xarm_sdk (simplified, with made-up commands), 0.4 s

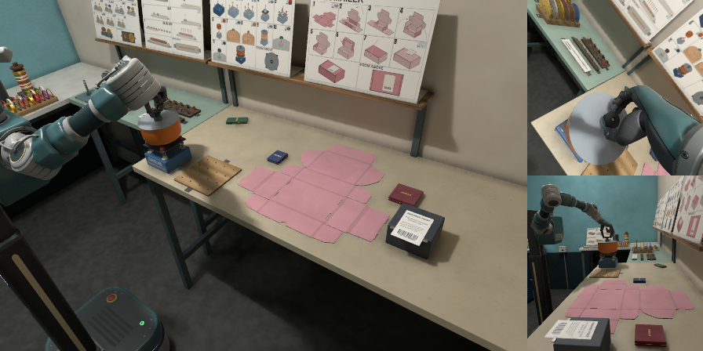R 521 -55 234, 1 -1 -100, 92 38 0, 36, tips 15 21 125, 24 72 125, 7 72 126, -10 41 64, -22 40 57. Base. Camera -202 -1177 834, 60 53 -60, 60 -79 -9
arm.set_servo_cartesian([521.5, -55.4, 233.6, 179.8, 0.4, 112.4])
arm.set_gripper_position(317)
arm.move_thumb(15.1, 21.1, 124.8)
arm.move_index(23.9, 71.6, 125.3)
arm.move_middle(6.6, 72.3, 125.7)
arm.move_ring(-9.9, 41.2, 63.8)
arm.move_little(-21.6, 39.6, 57.2)
base.move(0.0, 0.0, 0.0)

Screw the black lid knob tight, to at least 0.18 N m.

arm.set_servo_cartesian([522.5, -55.6, 233.6, 180.1, 0.4, 151.5])
arm.set_gripper_position(318)
arm.move_thumb(15.1, 20.9, 124.8)
arm.move_index(23.9, 70.8, 125.3)
arm.move_ring(-9.9, 40.2, 65.4)
arm.move_little(-21.6, 39.7, 59.3)
